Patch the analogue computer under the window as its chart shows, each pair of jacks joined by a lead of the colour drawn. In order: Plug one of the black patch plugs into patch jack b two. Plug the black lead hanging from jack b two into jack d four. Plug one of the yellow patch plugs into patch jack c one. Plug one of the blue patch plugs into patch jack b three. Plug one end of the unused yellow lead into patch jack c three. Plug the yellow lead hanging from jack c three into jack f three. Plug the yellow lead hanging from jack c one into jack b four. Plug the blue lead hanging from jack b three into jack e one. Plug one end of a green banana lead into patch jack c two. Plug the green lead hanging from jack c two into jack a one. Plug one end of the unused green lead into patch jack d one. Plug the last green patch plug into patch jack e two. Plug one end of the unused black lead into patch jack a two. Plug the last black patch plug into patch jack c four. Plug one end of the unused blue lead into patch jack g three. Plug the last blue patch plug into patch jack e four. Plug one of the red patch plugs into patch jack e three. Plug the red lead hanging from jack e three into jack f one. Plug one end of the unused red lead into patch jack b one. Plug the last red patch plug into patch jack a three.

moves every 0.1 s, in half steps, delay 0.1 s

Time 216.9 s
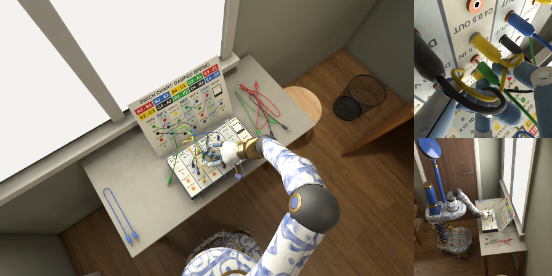C568 R504729323423564503436423503027t500528602i513512646m484509647e558629265

R496492500
R491484500
R491480500
R491480500
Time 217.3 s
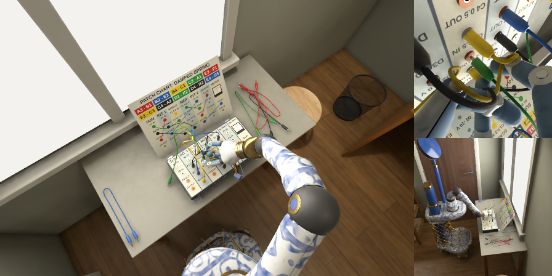C568 R502727323423564503436423503026t500528602i514509646m484509647e557628264

R494488501
R498496501
hold
hold
Ri498499500m502499500
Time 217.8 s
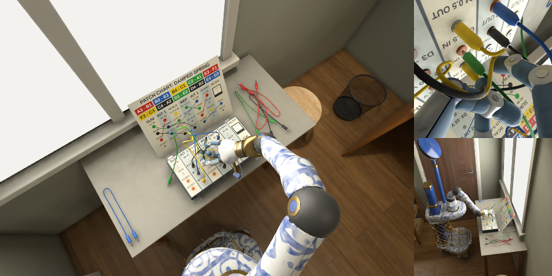C568 R502724323423564503436423503026t500528602i515509647m485509647e556626263

Ri482489490m519490490
hold
Rm514492492
Ri481490487m520490485
